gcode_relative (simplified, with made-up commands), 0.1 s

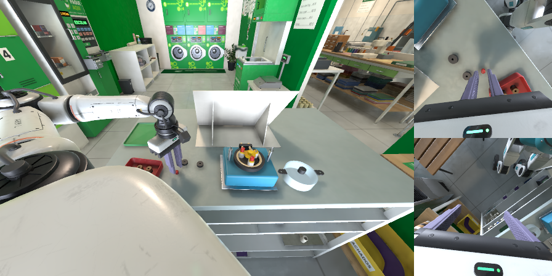R 397 -333 1138, 0 0 -100, 0 100 0, 128. L 270 402 898, 0 0 -100, -97 -23 0, 26. Base. Head 48 39. Camera 127 64 1323, 52 58 -63, 74 -67 0

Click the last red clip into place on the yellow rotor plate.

T2 G91 G1 X-0.3 Y-0.4 Z-5.6
